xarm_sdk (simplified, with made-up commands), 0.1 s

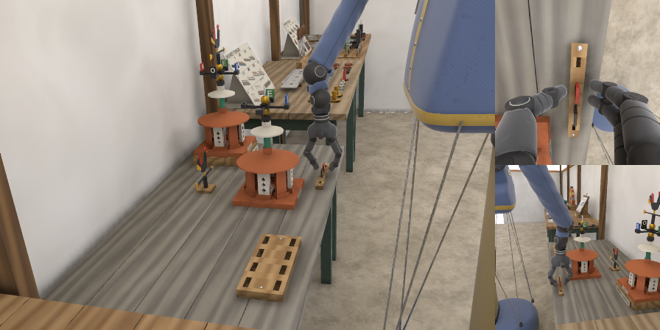R 405 -535 44, -4 1 -100, -100 8 4, 38, tips 0 -31 176, 15 30 178, -15 30 178. Base. Camera 327 1248 784, 19 -91 -38, -98 -18 -6
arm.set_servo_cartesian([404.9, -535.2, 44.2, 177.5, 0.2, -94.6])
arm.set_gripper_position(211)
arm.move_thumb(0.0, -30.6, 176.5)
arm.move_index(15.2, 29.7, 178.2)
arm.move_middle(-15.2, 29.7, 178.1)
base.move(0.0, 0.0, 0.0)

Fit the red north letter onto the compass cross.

arm.set_servo_cartesian([404.7, -535.3, 44.4, 177.5, 0.3, -94.7])
arm.set_gripper_position(159)
arm.move_thumb(0.0, -25.6, 176.5)
arm.move_index(15.2, 25.6, 178.2)
arm.move_middle(-15.2, 24.7, 178.1)
base.move(0.0, -0.1, 0.0)
